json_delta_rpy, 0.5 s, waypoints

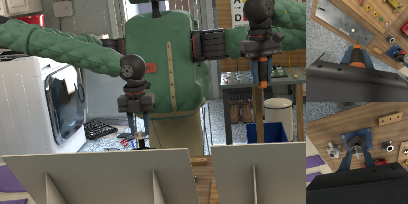R 643 -10 147, 0 0 -100, 5 100 0, 36. L 624 380 281, 0 0 -100, 30 -95 0, 29. Camera 1869 260 584, -95 -17 -27, -14 98 -12

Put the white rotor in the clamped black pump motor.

{"right": {"position": {"x": -0.5, "y": 0.9, "z": -20.3}, "grip": 0.20}, "left": {"position": {"x": 0.2, "y": 0.0, "z": 0.2}, "grip": 0.00}}
